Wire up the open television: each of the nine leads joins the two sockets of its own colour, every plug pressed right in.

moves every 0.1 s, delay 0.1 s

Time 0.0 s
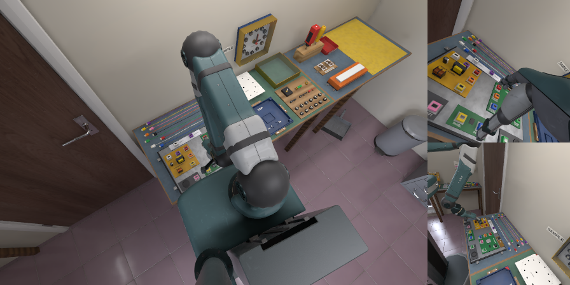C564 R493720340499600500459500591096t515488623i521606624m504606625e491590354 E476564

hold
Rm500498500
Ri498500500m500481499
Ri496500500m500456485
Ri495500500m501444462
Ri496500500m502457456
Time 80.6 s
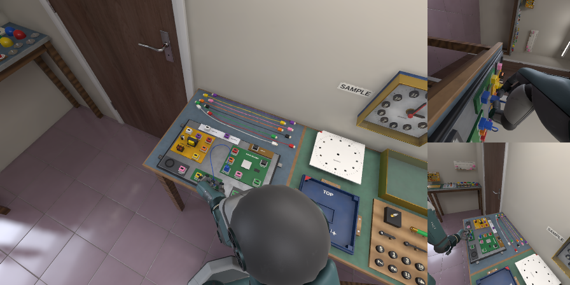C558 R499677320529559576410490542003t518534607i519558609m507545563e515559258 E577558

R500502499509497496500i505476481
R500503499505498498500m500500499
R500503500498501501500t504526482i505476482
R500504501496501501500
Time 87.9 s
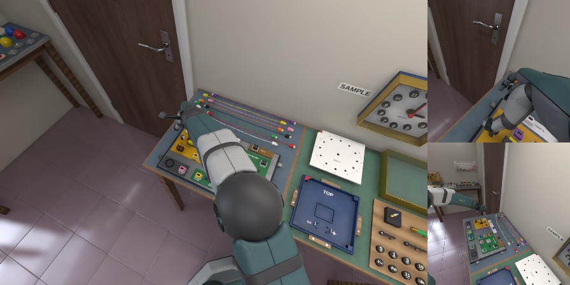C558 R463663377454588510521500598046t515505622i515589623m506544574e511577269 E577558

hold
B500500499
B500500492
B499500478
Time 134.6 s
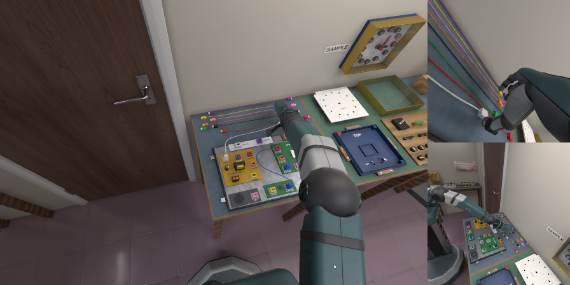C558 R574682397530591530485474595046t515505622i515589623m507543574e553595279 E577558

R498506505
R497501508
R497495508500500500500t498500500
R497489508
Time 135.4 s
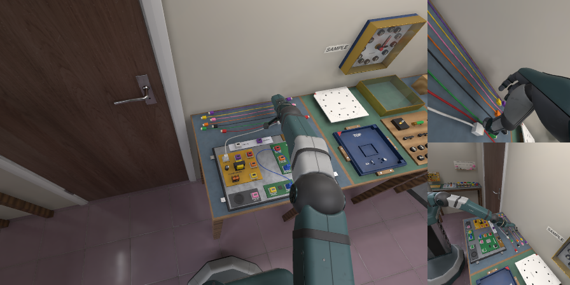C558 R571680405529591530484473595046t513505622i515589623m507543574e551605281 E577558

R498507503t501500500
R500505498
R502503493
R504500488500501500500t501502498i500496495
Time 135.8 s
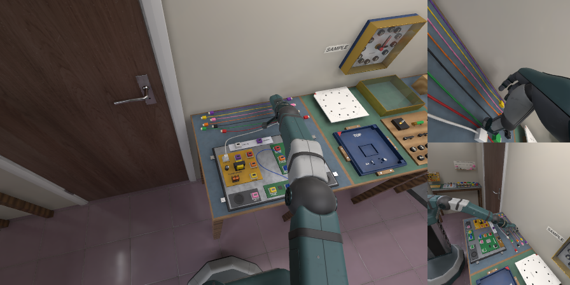C558 R571683406529591531483473595046t514505622i515589623m507543574e551611282 E577558

R504493489t502508491i501488484
R503488492499500499500t502511485i501489485
R502489492496498497500t501511487i501491490
R503494489493497496500t501509492i501491498
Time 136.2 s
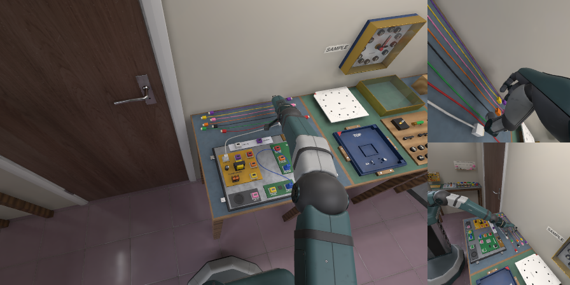C558 R572680402530591530483474595031t516514612i516576608m507543574e552602281 E577558

R504497486492496495500t501509497i501489500
R505499484491495494500t501511499i500495500
R505500484490494494500t500507500i500498500
R504499485491495495500t500500499i501496498m500500499
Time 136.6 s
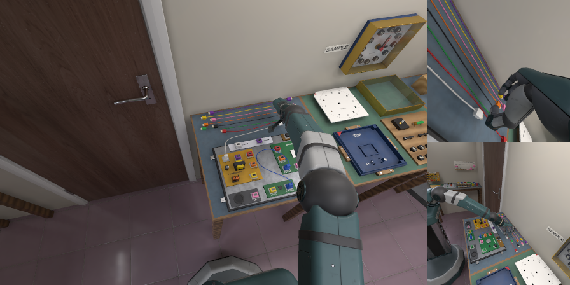C558 R574679396535591521475487596015t517526607i517567608m507543574e552596280 E577558

R504500486492495496500t500496500i500497500m499500500
R503499489494496497500t501500500
R502500494496498498500t501503500m500500501
Rt500504500
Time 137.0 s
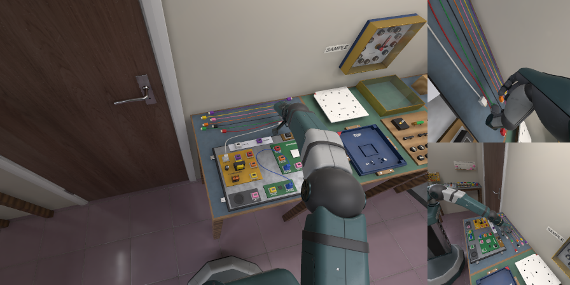C558 R575679391539591514469499595014t517525607i517565608m506543574e553592279 E577558

R500500500500500500500t500505498i501495498m500500499
Rt500501500i500500499m500501500
Ri500501500
R500501500t500500501i500501501m500500501
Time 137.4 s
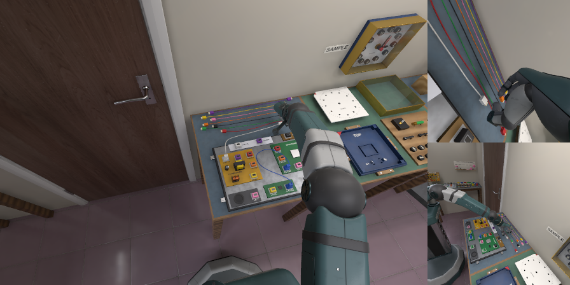C558 R575679391540591514468499595009t518529606i518563607m506544573e553592278 E577558

R500507501500499499500t500502499i501496499m500500499
R500515502501498498500t500502500i500498500m500499500
R500521502501498498500t501506498i501495498m500500499
R500522501t500501501i499501501m500500501
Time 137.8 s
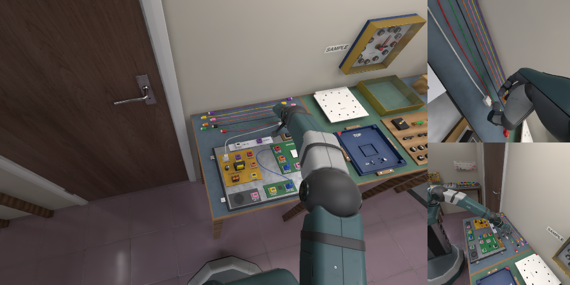C558 R576683391541590515467499594007t518531606i518562607m506543573e553595279 E577558

R500518500
R500512500
R500507500i500501500
R500504500
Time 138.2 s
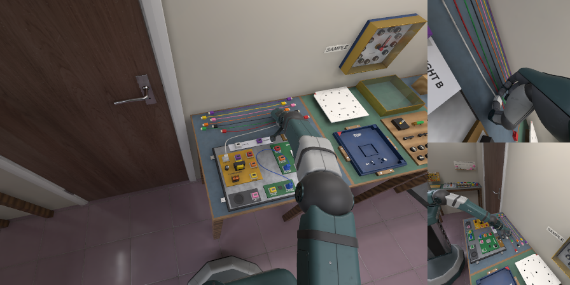C558 R576690392541590516466499594006t518532607i518562608m506544574e553600280 E577558

R500504499
Rt500499500
Ri500501501
hold
Rt500504500i500496501
hold
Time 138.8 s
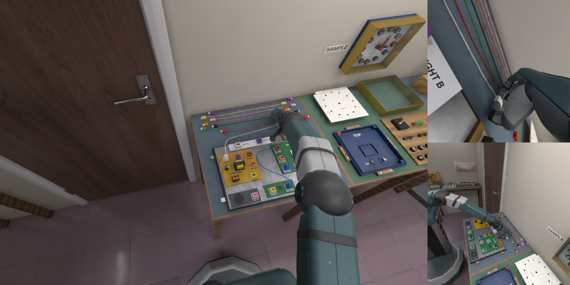C558 R576690392541590516466499594007t517531606i518562607m506544574e553601280 E577558

Rt500504500
Rt501500500
Rt501507496i502491495m500500499
Rt503516490i504483489m500500497
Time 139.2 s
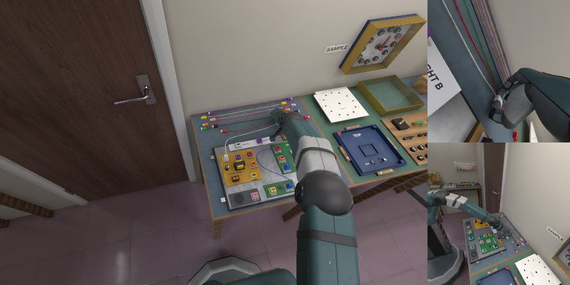C558 R575690392541590516466499594003t518534607i518561608m506544574e553601280 E577558

Rt503523484i505477483
Rm500500497
Rm500500497
Ri505477484m500500497
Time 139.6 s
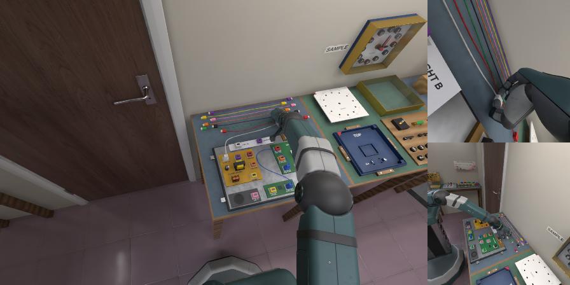C558 R576690392541590516466499594001t519536606i518560607m506544571e553601280 E577558

R500503498t503523484i505476484m500500497
R500500498m500500497
R499495498
R497485497500501502500m500500497
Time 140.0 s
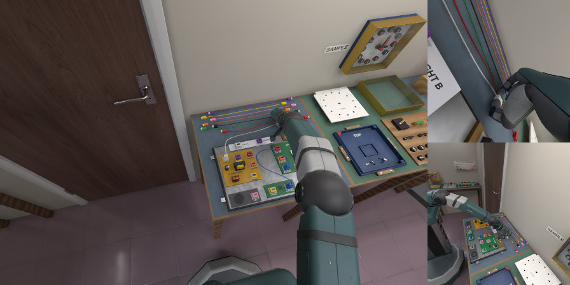C558 R575690392541590516466499594001t519536607i518560608m506544567e553601280 E577558

R495474497502505505500t502523484i505477484m500500497
R492465496504511511500t501519487i504480487
R490463496506518518500t500515490i503483490m500500497
R493470496508525525500t500511493i502487493
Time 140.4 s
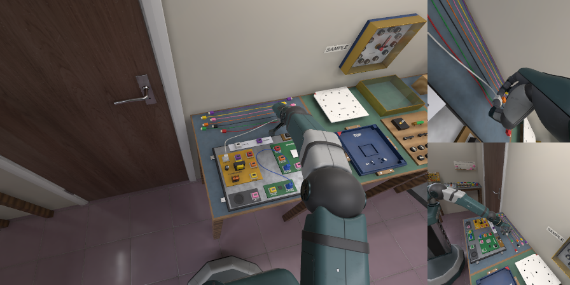C558 R572678390532593515478492597001t519536607i519560608m506544564e552591278 E577558

R498480497509530530500m500501498
R502488498510532532500t501513493i502486492
R502492498511532533500t501516491i503484491m500501500
R502494498511532534500t502518489i504482489
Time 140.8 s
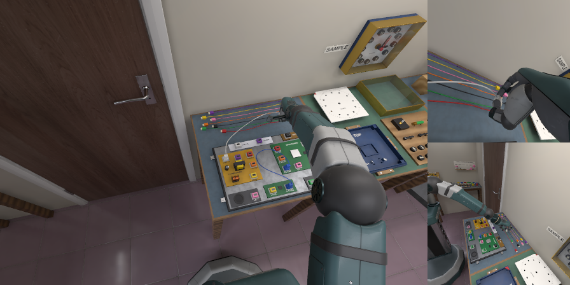C558 R570670389493597525534479592002t518535606i521559608m506545562e553581274 E577558

R503494498512531535500t503520487i502480486
R503495497512530535500t504522485i503478484
R502495497512528533500t504525483i505476482
R501496497509521526500t503523485i505478484
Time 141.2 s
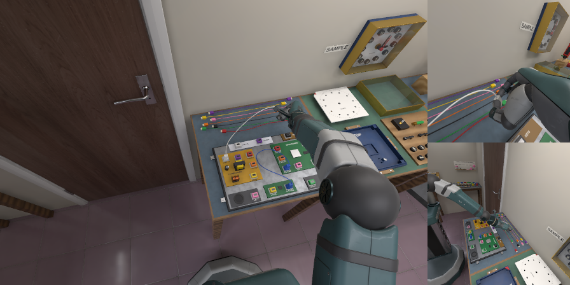C558 R570668389466582547573492568002t518535607i518559609m506545562e554578273 E577558

R501498498506514518500t502519488i504481487
R501499499503507510500t502515491i503484490m500501499
Rt501512493i502488493
hold
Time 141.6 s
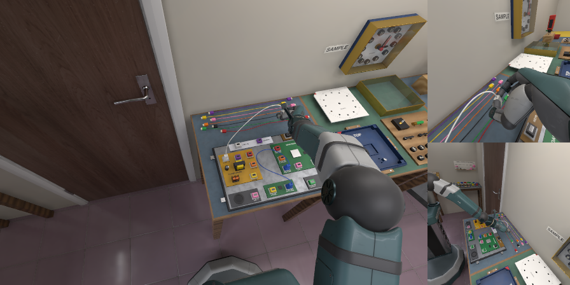C558 R570666389458569559584505553002t518535607i518559609m506545562e554577272 E577558

Rt502512493m500500501
R500500500501500500500
B495500498
R500500500500500500500 B486500494
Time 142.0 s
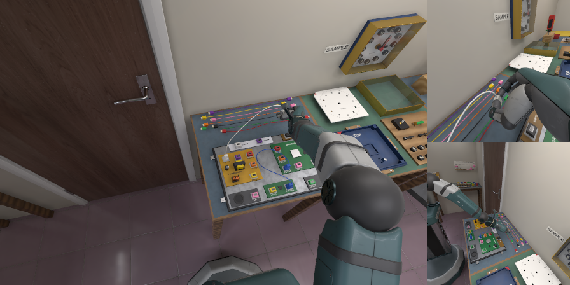C558 R570666389458568560584505553003t519535607i518559609m506546562e554577272 E577558

B476500489
B467500485
B458501481
B450501477
